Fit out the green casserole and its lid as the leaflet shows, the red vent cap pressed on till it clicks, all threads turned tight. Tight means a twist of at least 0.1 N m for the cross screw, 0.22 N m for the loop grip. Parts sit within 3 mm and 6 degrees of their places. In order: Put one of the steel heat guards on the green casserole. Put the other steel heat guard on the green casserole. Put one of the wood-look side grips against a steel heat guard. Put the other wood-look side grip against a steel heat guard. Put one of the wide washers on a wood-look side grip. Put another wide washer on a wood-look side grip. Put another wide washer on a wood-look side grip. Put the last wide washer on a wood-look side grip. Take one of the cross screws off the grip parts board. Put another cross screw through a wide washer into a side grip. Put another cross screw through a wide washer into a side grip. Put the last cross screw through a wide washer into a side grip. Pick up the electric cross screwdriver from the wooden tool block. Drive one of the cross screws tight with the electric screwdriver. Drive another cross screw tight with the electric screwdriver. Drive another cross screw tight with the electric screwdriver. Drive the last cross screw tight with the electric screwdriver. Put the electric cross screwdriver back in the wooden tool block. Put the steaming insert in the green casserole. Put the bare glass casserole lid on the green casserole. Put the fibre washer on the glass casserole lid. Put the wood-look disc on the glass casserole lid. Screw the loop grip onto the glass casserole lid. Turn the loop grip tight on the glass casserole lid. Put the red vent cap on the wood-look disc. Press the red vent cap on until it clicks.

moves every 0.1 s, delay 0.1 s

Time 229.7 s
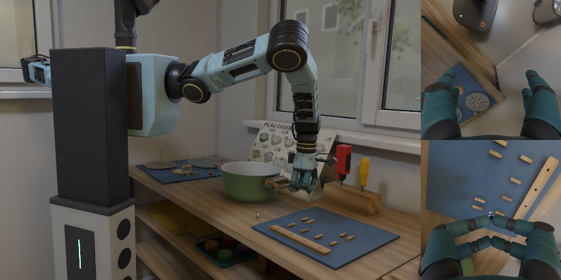C510 R572585503500600500446500416001t519492609i519509609m481507608r481493608e543480453 L404541612500600499401500514112t519566631i519434631m481434631r481566631e332491586

hold
R499500499
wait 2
R498497507500490500500
R497494514500481500500
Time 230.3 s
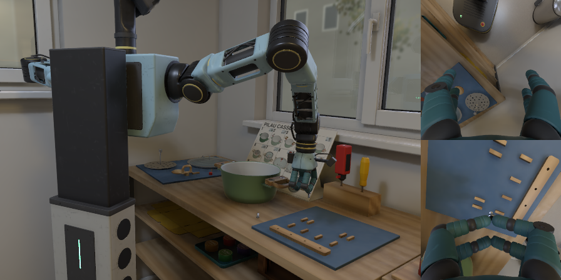C510 R572585504500600500448500415001t519492609i519509609m481507608r481493608e543480453 L404541612500600499401500514112t519566631i519434631m481434631r481566631e332491586

R497491520500473500500
R496490522500470500500
R496490523500469500500
R495491523500469500500
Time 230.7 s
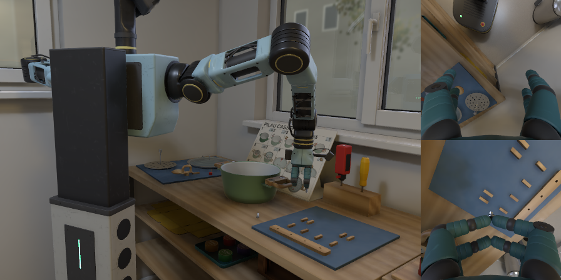C510 R571583511500600500477500403001t519492609i519509609m481507608r481493608e545482455 L404541612500600499401500514112t519566631i519434631m481434631r481566631e332491586

R496491523500469500500
R496492523501469500500
R496492524501469500500
R496493524501469500500
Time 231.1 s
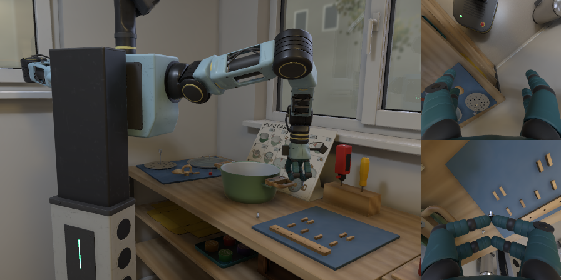C510 R570580518500600500511500401001t519492609i519509609m481507608r481493608e548486457 L404541612500600499401500514112t519566631i519434631m481434631r481566631e332491586

R496493524500469500500
R496494524500469500500
R496495524500469500500
R496495524501469500500
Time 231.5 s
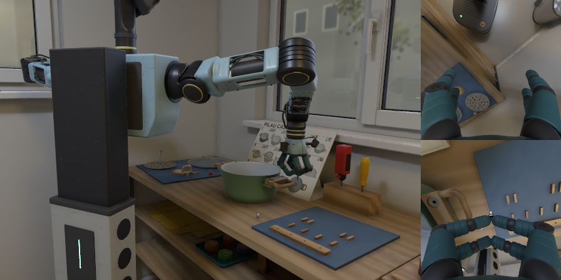C510 R569578526500600500544500410001t519492609i519509609m481507608r481493608e551490460 L404541612500600499401500514112t519566631i519434631m481434631r481566631e332491586

R495496524501469500500
R495496524501469500500
R496496524501469499500
R496496524500469499500
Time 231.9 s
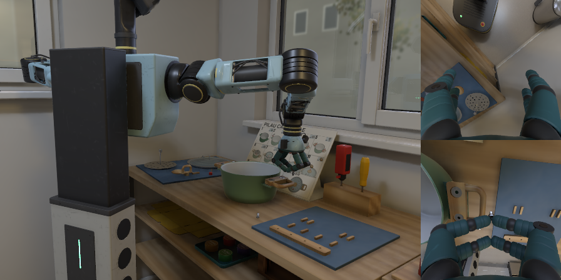C510 R568577534500600500572500431001t519492609i519509609m481507608r481493608e553496464 L404541612500600499401500514112t519566631i519434631m481434631r481566631e332491586

R496496524500469499500
R495497524500470500500
R495499524500470500500
R496502522500470500500
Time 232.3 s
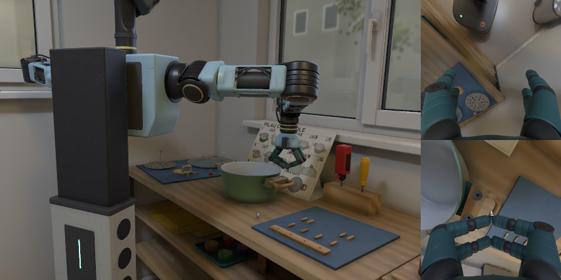C510 R567576542500600500591500459001t519492609i519509609m481507608r481493608e556502469 L404541612500600499401500514112t519566631i519434631m481434631r481566631e332491586

R497507516501471500500
R498512509501473500500
R499514503501478500500
R499513501500483499500
